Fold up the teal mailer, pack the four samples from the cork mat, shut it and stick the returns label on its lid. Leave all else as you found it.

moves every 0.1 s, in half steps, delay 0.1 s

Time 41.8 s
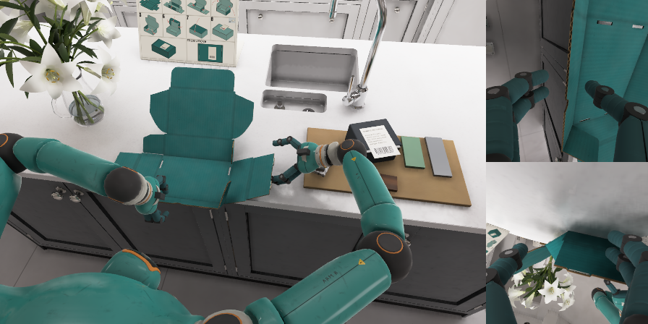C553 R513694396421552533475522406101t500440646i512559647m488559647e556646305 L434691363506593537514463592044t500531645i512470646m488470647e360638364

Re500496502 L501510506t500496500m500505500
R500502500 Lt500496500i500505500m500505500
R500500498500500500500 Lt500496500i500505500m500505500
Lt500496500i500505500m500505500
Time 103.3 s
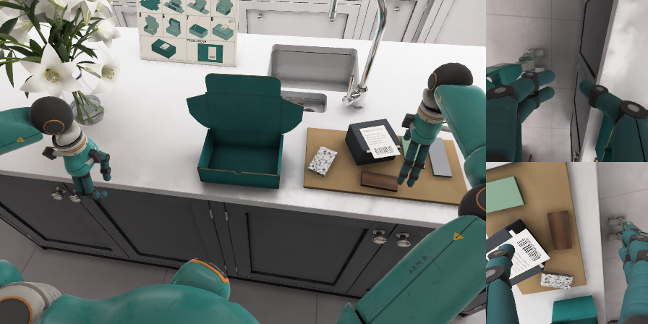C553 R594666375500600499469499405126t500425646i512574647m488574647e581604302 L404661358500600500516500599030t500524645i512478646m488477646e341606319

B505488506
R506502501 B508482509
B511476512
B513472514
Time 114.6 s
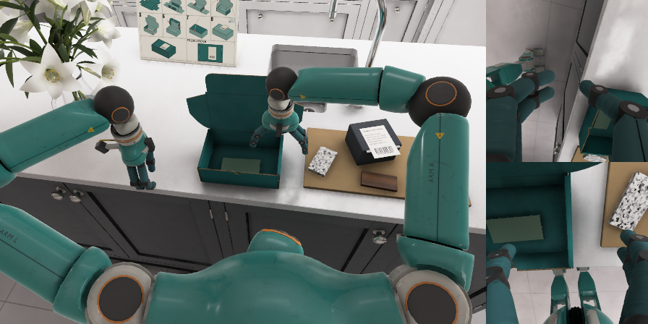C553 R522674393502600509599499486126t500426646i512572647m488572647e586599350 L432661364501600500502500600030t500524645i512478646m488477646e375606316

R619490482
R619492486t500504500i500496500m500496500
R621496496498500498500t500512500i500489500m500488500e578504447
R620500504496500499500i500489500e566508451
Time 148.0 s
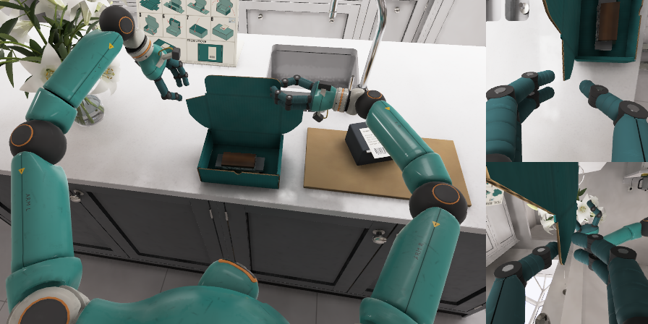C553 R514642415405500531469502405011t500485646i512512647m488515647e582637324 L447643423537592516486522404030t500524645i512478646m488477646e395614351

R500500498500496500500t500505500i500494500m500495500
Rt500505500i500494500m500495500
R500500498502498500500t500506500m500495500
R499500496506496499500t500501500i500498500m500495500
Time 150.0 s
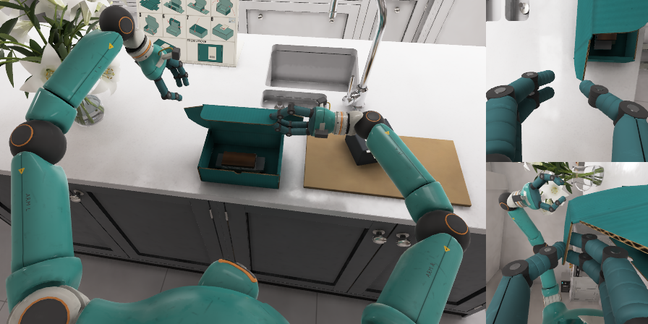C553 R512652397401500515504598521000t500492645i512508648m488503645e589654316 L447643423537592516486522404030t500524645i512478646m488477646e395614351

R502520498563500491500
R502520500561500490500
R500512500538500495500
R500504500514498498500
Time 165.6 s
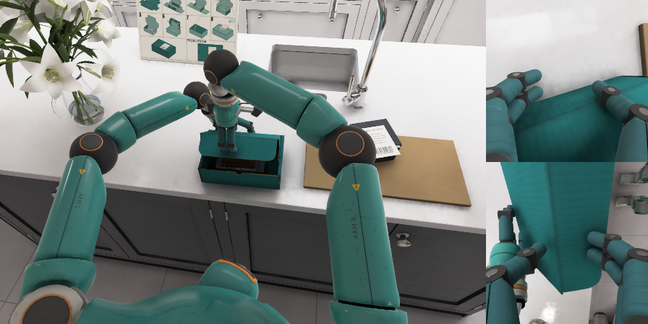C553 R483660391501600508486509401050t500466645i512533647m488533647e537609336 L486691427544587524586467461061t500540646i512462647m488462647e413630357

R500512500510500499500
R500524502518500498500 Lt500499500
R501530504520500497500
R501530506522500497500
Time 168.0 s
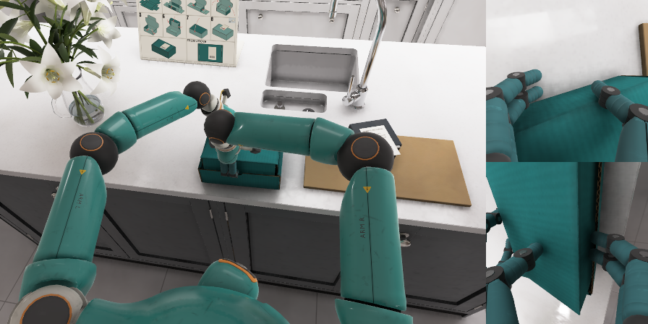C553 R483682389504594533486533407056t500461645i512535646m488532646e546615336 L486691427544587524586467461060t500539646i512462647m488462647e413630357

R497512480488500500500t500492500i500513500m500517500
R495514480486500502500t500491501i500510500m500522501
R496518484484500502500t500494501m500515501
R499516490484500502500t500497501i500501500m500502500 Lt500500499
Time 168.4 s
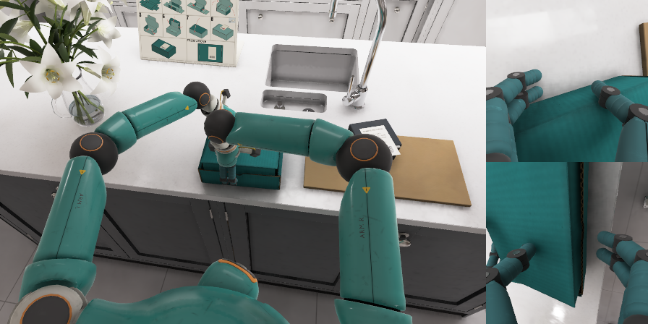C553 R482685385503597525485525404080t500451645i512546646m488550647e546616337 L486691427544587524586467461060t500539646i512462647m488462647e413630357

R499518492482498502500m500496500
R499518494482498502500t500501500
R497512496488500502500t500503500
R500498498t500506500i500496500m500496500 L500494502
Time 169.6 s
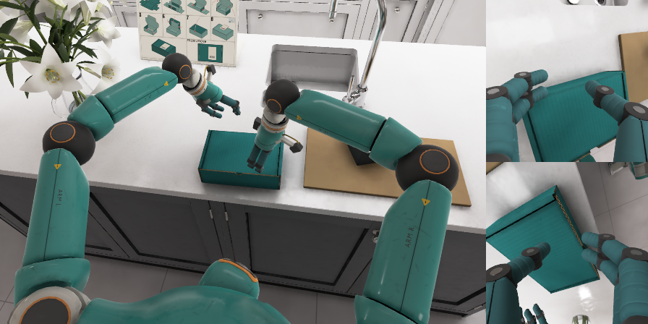C553 R508670381478597508440493420036t500473645i512526646m488526647e576616326 L472669425544586524586467461043t500530646i512471647m488470647e400618353

R596480491488550532500t500505499i500494499m500494499e586504436 L415494465t500499500i500501500m500502500
R598482491488550530500t500501500i500500501m500499500 L419494467498498500500t500496500i500504500m500504500
R598484491486550530500t500506498i500496499m500496499 L426492463493486505500t500496500i500504500m500504500e437474466
R596484493488550530500t500500501i500502500m500501500 L440492460487472510500i500505500m500505500e457462467
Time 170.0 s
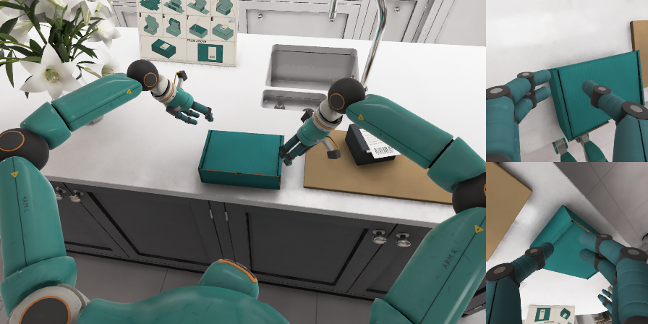C553 R528666379459591511419470450030t500475645i512523647m488523646e594617311 L455667417542587525588468466035t500526645i512474647m488474646e383614346

R600490497488548530500i500501500 L463490463483460512500t500495500i500505500m500505500
R605498498488548530500t500498501 L479490466482454513500t500495500i500505500m500505500
R605506502490546528500 L490492471482452515500i500505500m500505500
R603508504490544528500 L494492473482450515500t500495500i500505500m500505500
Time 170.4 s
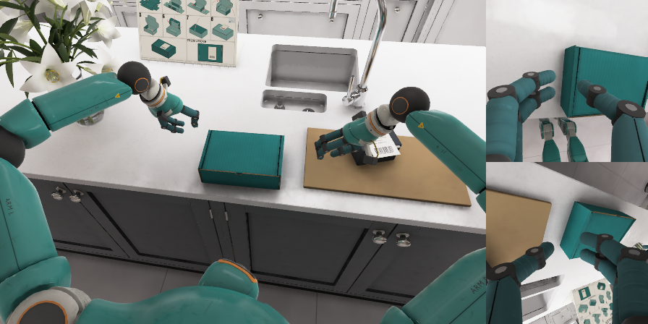C553 R551665379446581521416448485031t500475646i512524647m488523646e605620296 L449665409525594524596474500023t500520645i512480646m488479646e381606343

R601508503490544528500 L499492474480450515500t500495500i500505500m500505500
R601508503490546528500 L499492474480450515500i500505500m500505500
R603508502489544526500 L499492474482452515500t500495500i500505500m500505500
R603508502489544526500 L499492474482452515500t500496500i500505500m500505500
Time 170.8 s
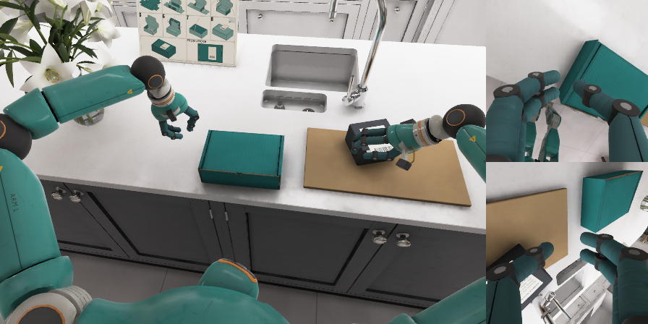C553 R573666381439572534429432517032t500475646i512524647m488524646e610623286 L448663403507598517591486539013t500515645i512485647m488485646e388601344

R601508503490544528500 L499492474482450515500t500496500i500505500m500505500e541478505
R593508504491542525500 L499494478483454512500t500497499i500502499m500502499
R557506502496526515500 L500496486489472508500t500489496i500508497m500508497
R518502502 Lt500497499i500503499m500502499
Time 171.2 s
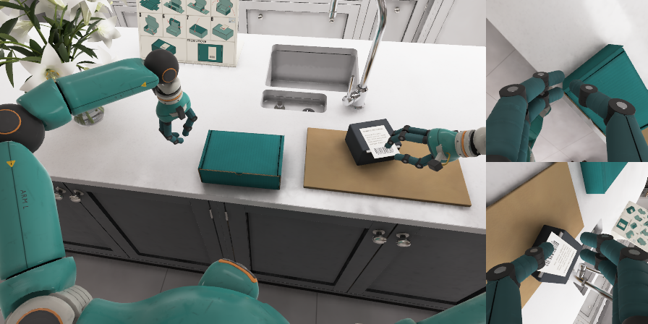C553 R592667382439564547450423539032t500475646i512524647m488524646e612625281 L447662398496600506575500566003t500510644i512490646m488490646e395598345

Lt500492497i500507498m500506498
Lt500505503i500497502m500498502
Lt500505502i500497502
hold
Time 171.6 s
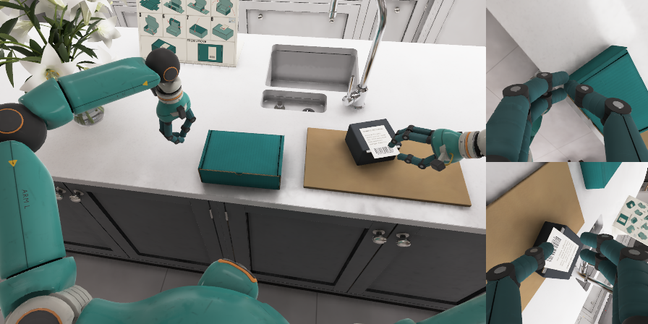C553 R592667382440564548450423539032t500475646i512524647m488524646e612625281 L447662398495600505575500566000t500508645i512492646m488491646e396598345

B504498500
B512495498
B520493497
R505506505498500500500 B519494497
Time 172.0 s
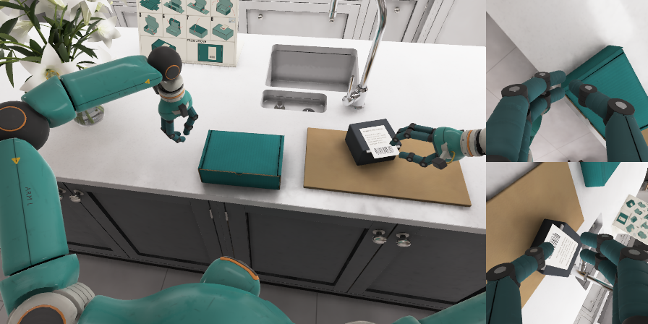C553 R594667385440564548450423539032t500475646i512524647m488524646e614625285 L450662402496600506575499566003t500511645i512490647m488490647e398598349

hold
hold
hold
hold
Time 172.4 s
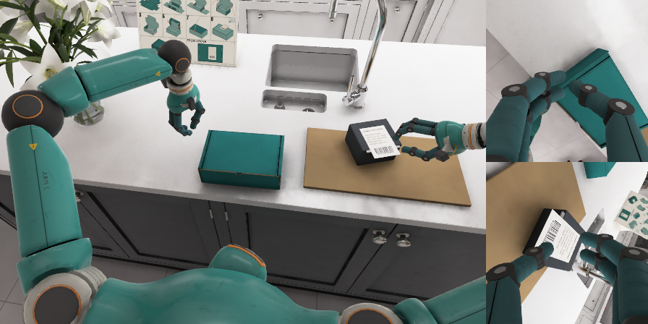C553 R596666387440564548450423540032t500475646i512524647m488524646e615625287 L451661404496600506575500566004t500511645i512490647m488490647e400598352

hold
hold
hold
hold
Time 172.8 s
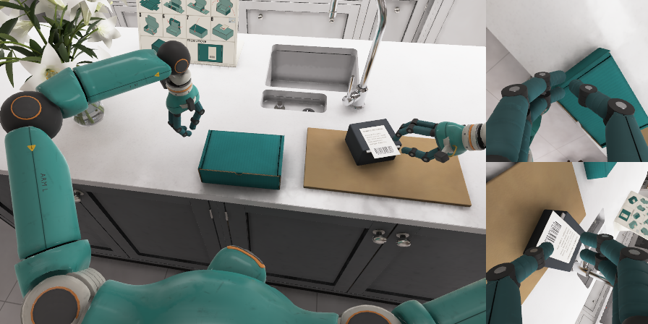C553 R596667388440564548450423540032t500475646i512524647m488524646e615625287 L452662405495600505575500566004t500511645i512490647m488490647e400598352

hold
hold
R511524492515500518500
R520546483529500534500
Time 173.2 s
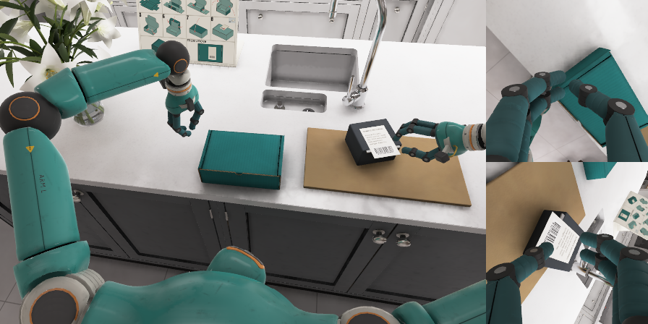C553 R596669387437559550454419537032t500475646i512524647m488524646e616627285 L451662405496600505575500566004t500511645i512490647m488490647e400598352

R527556478534500542500
R524554483534500540500
R509548495529500534500
R491536509522500525500
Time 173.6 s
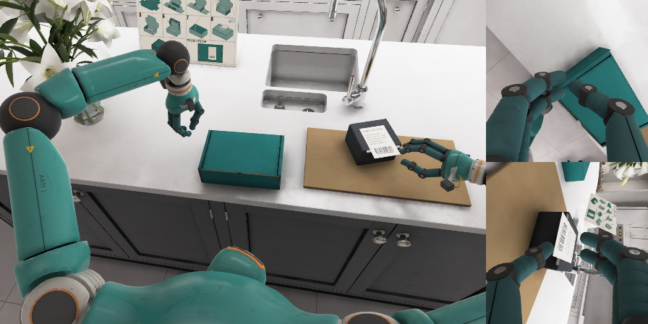C553 R601679384425526560480403516032t500475646i512524647m488524646e617642283 L452662404496600505575500566004t500511645i512490647m488490647e400598352

R478524519514500516500
R473514522507502509500
R471512524505502507500
R473510522505500505500t500504500i500496500m500497500
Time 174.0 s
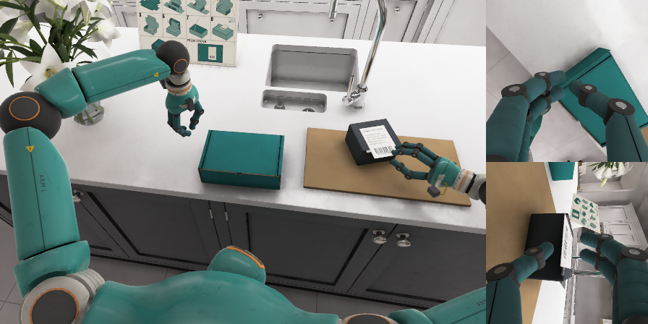C553 R595683389423514562489401509032t500475646i512524647m488524646e615649287 L452662404496600505575500566004t500511645i512490647m488490647e400598352

R484508514t500505500i500495500m500496500 L500500500
Rt500505500i500495500
Rt500505500i500495500m500496500
Rt500505500i500495500m500496500
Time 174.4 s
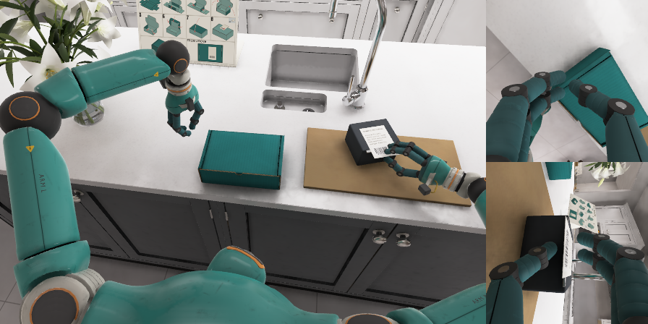C553 R593684390423512562490401508022t500480646i512519647m488520646e615651288 L452662404496600505575500566004t500511645i512490647m488490647e400598352

Rt500505500i500495500m500496500
Rt500505500i500495500m500496500
Rt500505500i500495500m500496500
Rt500505500i500495500m500496500
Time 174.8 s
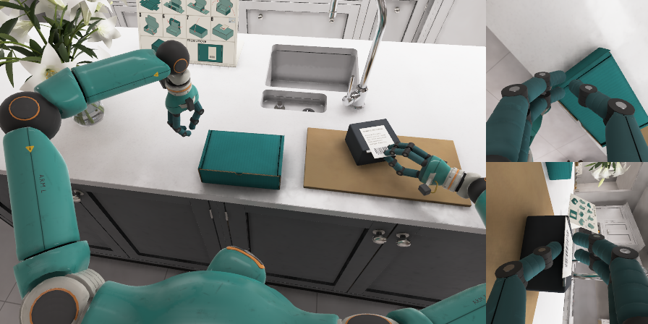C553 R593684390423513562490401508011t500486646i512513647m488515646e615651288 L452662404496600505575500566004t500511645i512490647m488490647e400598352

Rt500505500i500495500m500496500
Rt500505500i500495500m500496500
Rt500505500i500495500m500496500
Rt500504500i500495500m500496500
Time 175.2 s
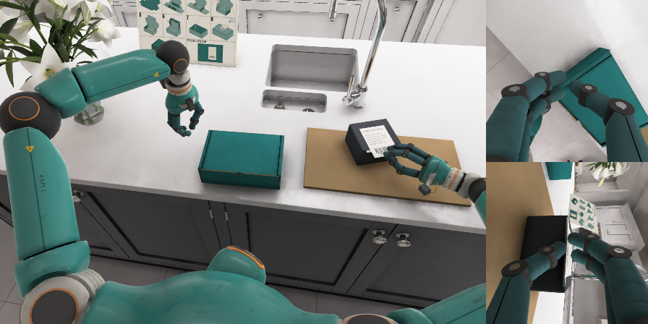C553 R593684390423513562490401508001t500492646i512508647m488511646e615651288 L452662404496600505575500566004t500511645i512490647m488490647e400598352

Rt500503500i500499500m500496501
R498500500m500496500
Rt500501499m500495500
Rt500506497i500493497m500497498
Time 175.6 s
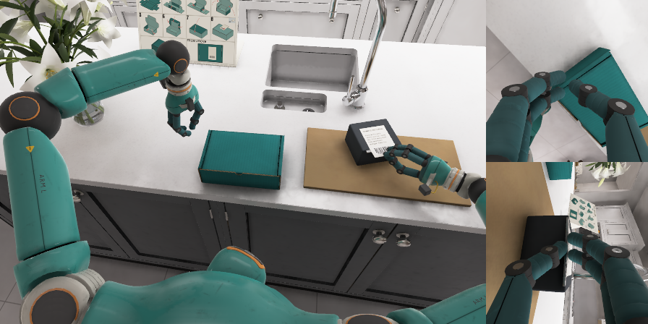C553 R593684390423513562490401508000t500492646i512509648m488507647e615651288 L452662404496600505575500566004t500511645i512490647m488490647e400598352

Rt500514493i500487494m500492496
Rt500521489i500482492m500487493
Rt500522488i500481491m500486493
R500496502498500500500
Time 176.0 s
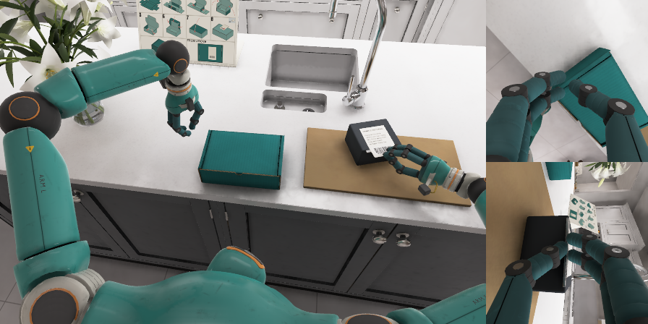C553 R593684390423513562490401508000t500494645i512507647m488506646e615651288 L452662404496600505575500566004t500511645i512490647m488490647e400598352

R501482504486500502500
R499468506472500500500
R499462508467502498500
R499462510468502500500
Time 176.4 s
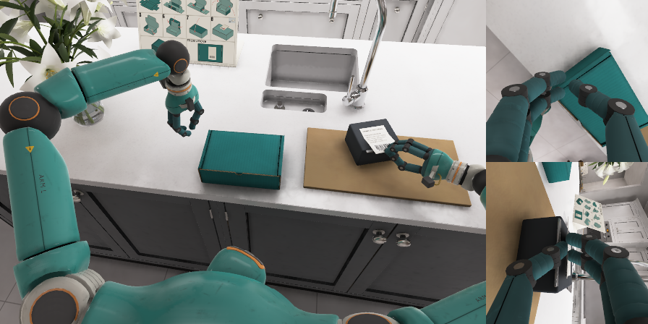C553 R593678391423522560490403524000t500495645i512507647m488506646e615644289 L452662404496600505575500566004t500511645i512490647m488490647e400598352

R499462510470502500500
R499460510474502500500
R497462510476502499500
R498462512476500499500
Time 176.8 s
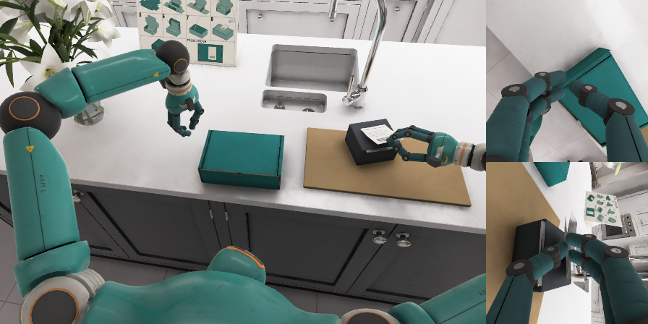C553 R592670394424534555491410544000t500495645i512506647m488506646e614636292 L452662404496600505575500566004t500511645i512490647m488490647e400598352

R499460510476500499500
R499462508476502499500
R499462504477502497500
R499462504477500497500
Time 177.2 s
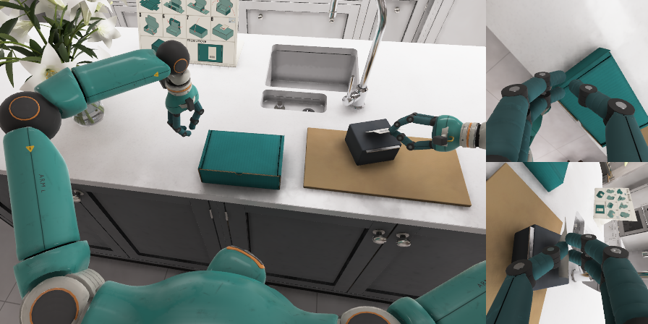C553 R592662395425545549490420559000t500495645i512506647m488506646e612630296 L452662404495600505575500566004t500511645i512490647m488490647e400598352

R499460504477500497500
R498460502477500497500
R498460500479500497500
R498464500482500498500
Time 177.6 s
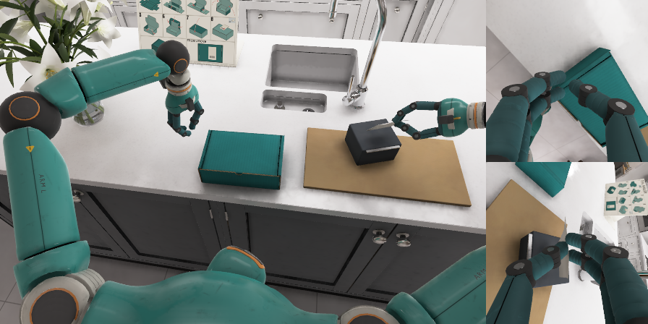C553 R592653396426554540489431571000t500495645i512506647m488506646e609624302 L452662404495600505575500566004t500511645i512490647m488490647e400598352

R500478500488500498500
hold
hold
hold
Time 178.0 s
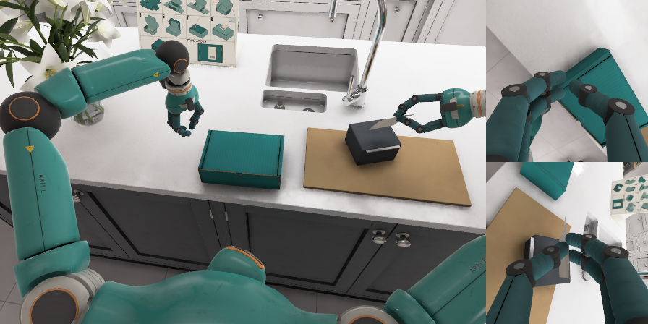C553 R592651396427557537488435575000t500495645i512506647m488506646e607623305 L452662404496600505575500566004t500511645i512490647m488490647e400598352

R463500507500502502500 L502500502500494500500
R427502512500506500500 L502500502500486498500
R413502512500508500500 L502500502500484498500
R415500511502508500500 L502498502500484498500
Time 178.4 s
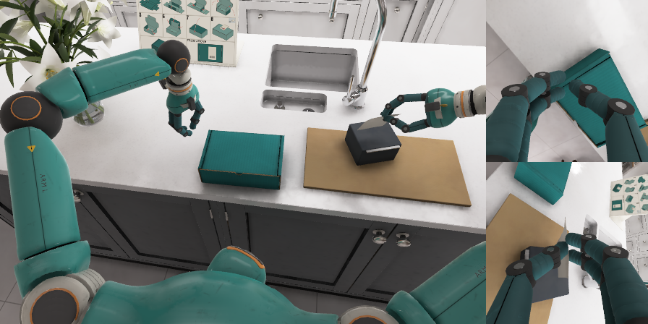C553 R579651397428557540491435576000t500495645i512506647m488506646e609621301 L452662405496600505570499572004t500511645i512490647m488490647e400598352

R413502512502508500500 L504498503498484498500
R413502512500508500500e497482496 L503500504498484500500
R413502512500508500500 L503500504500486500500
R413500512500508500500 L503500504500486498500
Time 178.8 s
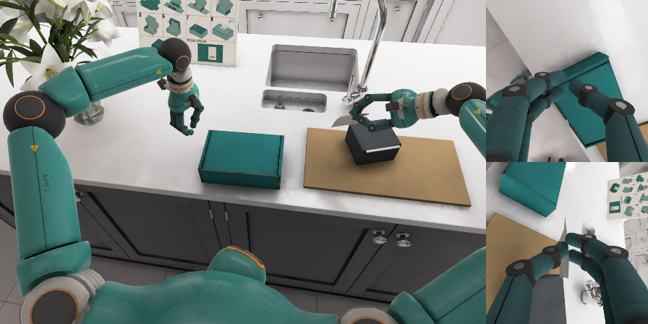C553 R560651400430557544495435576000t500495645i512506647m488506646e609618300 L453661405496600504561499579004t500511645i512490647m488490647e402598352

R415504511500508500500 L504500501500484498500
R415502511500508500500 L504500501500484498500
R413500512500508500500e481474523 L504498503500484498500
R411502512500508500500e471458528 L503500504498484498500
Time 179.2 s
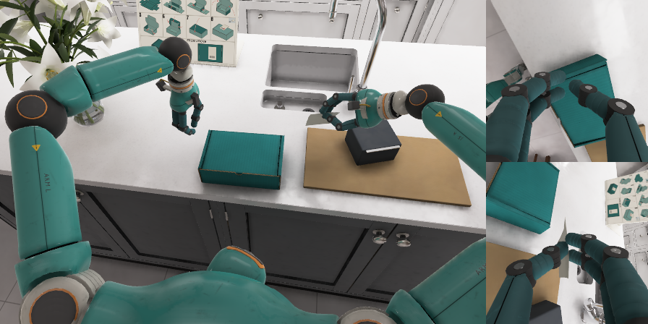C553 R541652402433557548500435576000t500495645i512506647m488506646e605614304 L454661406497600503551499586004t500511645i512490647m488490647e403598353

R411502512500506500500e460440530 L502500502498486500500
R411500512502506500500e448430533 L502498502500486500500
R413502510502508500500e440430534 L503498504500484498500
R413504510500508500500e434436535 L503500504500484498500
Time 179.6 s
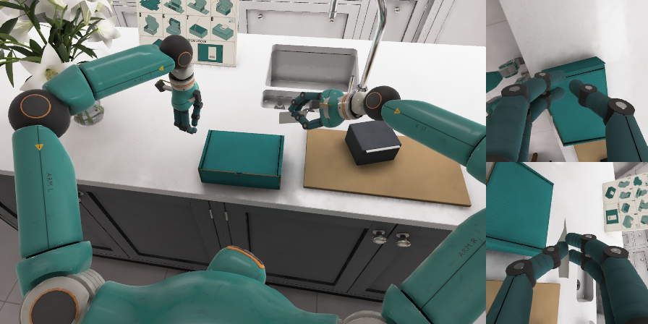C553 R522653404436556552504435576000t500495645i512506647m488506646e595600311 L454661406498600502541499591004t500511645i512490647m488490647e404598353

R413502512500508500500e428442536 L504500501500484498500
R413500512500508500500e422446535 L504498501500484498500
R413504512500506500500e416454536 L503500504498486500500
R420504517500506500500e420468535 L503498504500486500500
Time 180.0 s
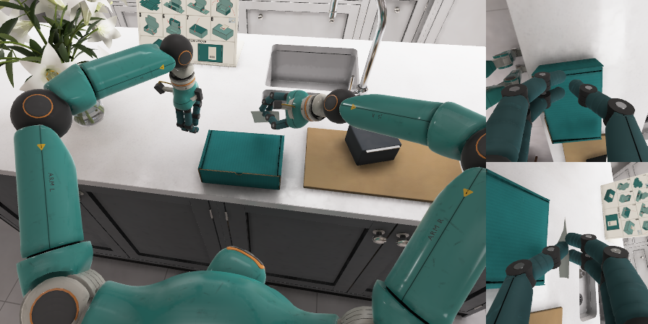C553 R503653407439557556508435575000t500495645i512506647m488506646e578589319 L455661407498600501530500596004t500511645i512490647m488490647e405598353

R449514529e446496533 L502500502500484498500
R482530535500502502500e474524534 L502502502500484498500
R499536524 L504498503500484498500
R500538502 L508498503498486498500
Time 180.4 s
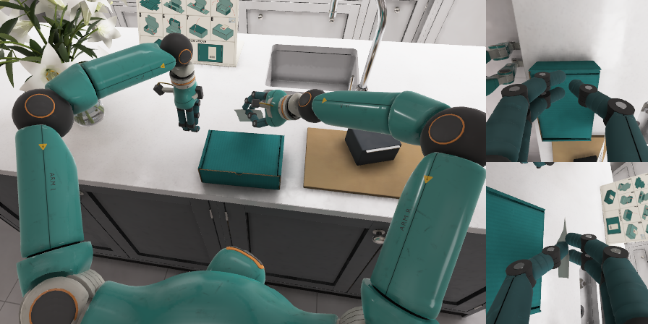C553 R497658413440556557510435575000t500495645i512506647m488506646e570591325 L456661408500600501518499598004t500511645i512490647m488490647e406597353

R497534478 L514506502498492500500
R493520463 L524504501
R492516457 L530504500
R494520458 L532506500
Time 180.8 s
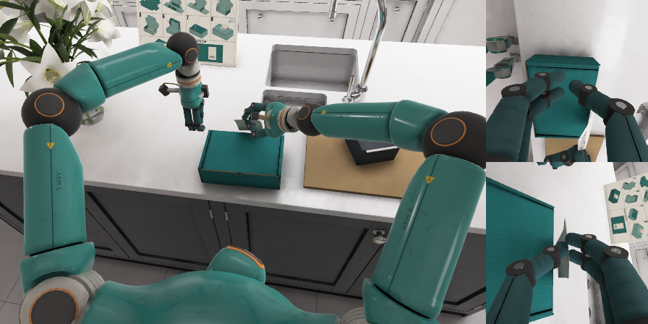C553 R496664406440556557510435575000t500495645i512506647m488506646e573592325 L460662408500600500514500599004t500511645i512490647m488490647e410598355

R495524460 L532508500
R495528462e520514497 L531506502
R493530465 L530506500
R495534466 L532506500
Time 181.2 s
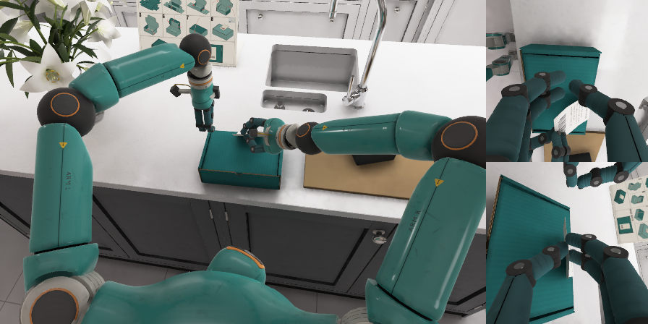C553 R495670398440556557510435575000t500495645i512506647m488506646e576595324 L467663408499600500514500599004t500511645i512490647m488490647e416600356

R496534468 L531504502
R496540472 L530506500
R495542478 L530506500
R498540484 L532508500
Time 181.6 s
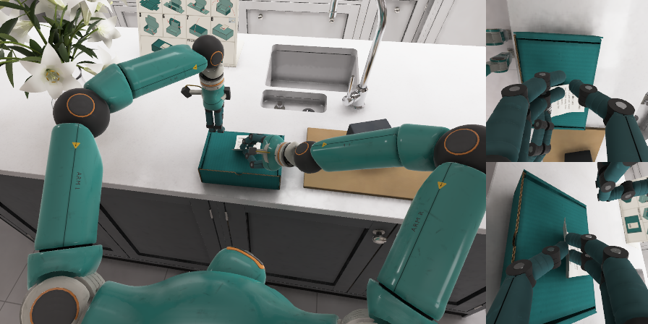C553 R494679391440556557510435575000t500495645i512506647m488506646e580602326 L474664409499600500514500599004t500511645i512490647m488490647e421601357

R499526490 L540518501
L549526502
L553530501
L553530501
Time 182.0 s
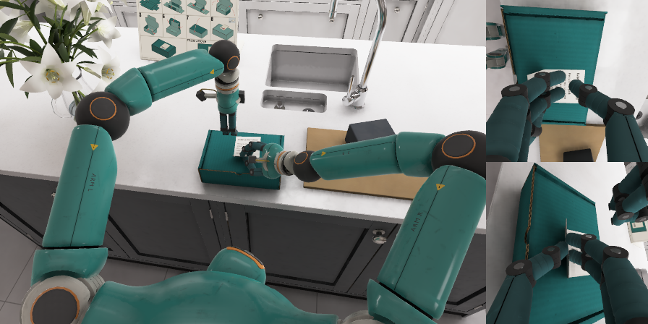C553 R494682390440556557510435575000t500495645i512506647m488507646e581604326 L484669409499600500514500599004t500511645i512490647m488490647e431606358

L553532501
L547536502
L531542502
L514546500
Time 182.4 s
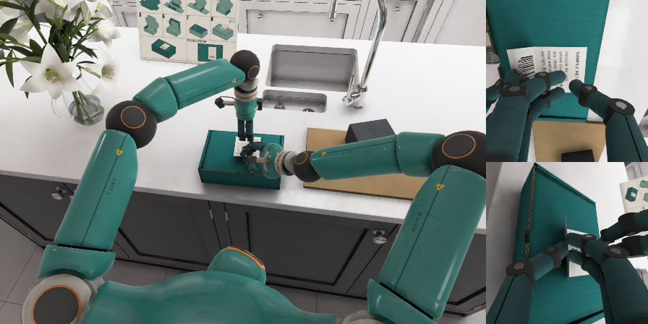C553 R494682390440556557510435575000t500495645i512506647m488507646e581604326 L494677409499600500514500599004t500511645i512490647m488490647e440612359

L504538501
L500526502
L498520500500500498500
L500522498
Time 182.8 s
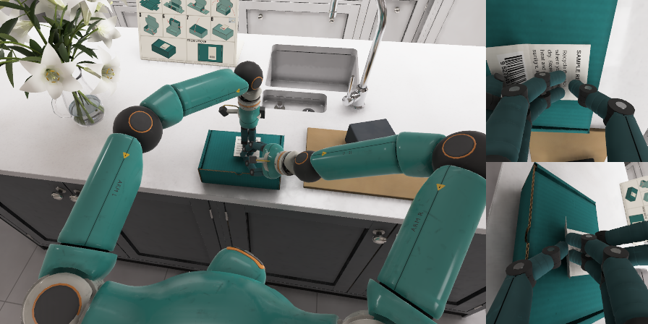C553 R494682390440556557510435575000t500495645i512506647m488506646e581605326 L494682410500600500514500599003t500510645i512490647m488490647e440615359

L500522498t500501501
hold
hold
R498498500t500510495i500491496m500492496 Lt500501502
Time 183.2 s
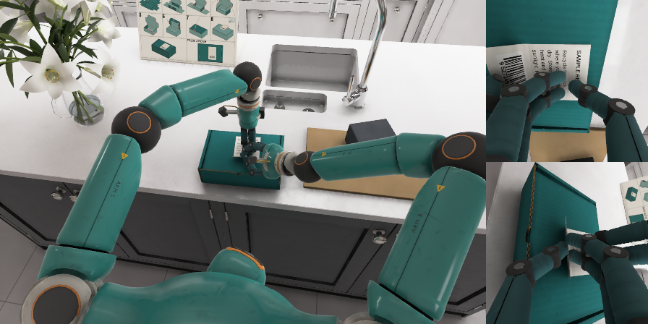C553 R494682390440556557510435575000t500495645i512506647m488507646e581605326 L494683410500600501514499599003t500510645i512490646m488490646e440615359

R498496498t500499500i500499500m500499500 L500520498
R498494498t500498500i500502500m500501500 L500518498t500502502
R497492496t500499500i500501500 L500516498
R496492486500500500500t500499500i500502500m500502500 Lt500503502
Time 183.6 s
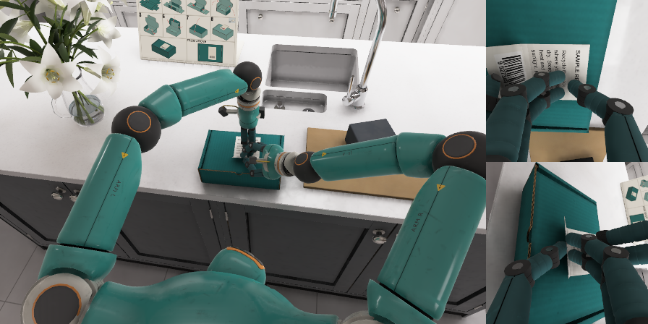C553 R494682389441557557510435575000t500492646i512507647m488508646e581604326 L494682410500600501514499599002t500509645i512490647m488490647e440615359

R493492475t500501499i500501500m500500499
R491490465t500492499i500509500m500509500 Lt500504502
R491488463t500485498i500513500m500513500 Lt500506503
R491486461t500484498m500511501 Lt500507503
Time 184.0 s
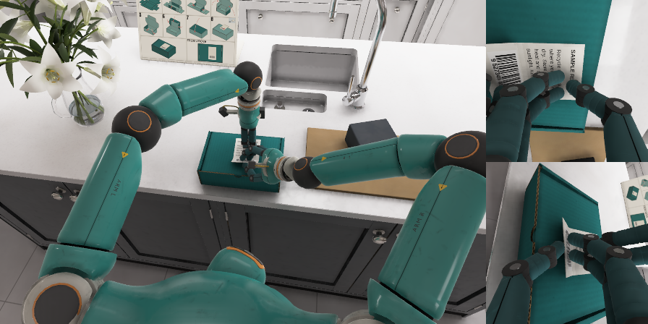C553 R494682385441557558511435575012t500484646i512513647m488514646e582604325 L494682409500600500514500599001t500508645i512489647m488490647e440615359

R491490461t500487497e503484490 Lt500508503
R491492461t500491498m500503500
R491492463
R497494480t500501501m500501500 Lt500500499i500501501
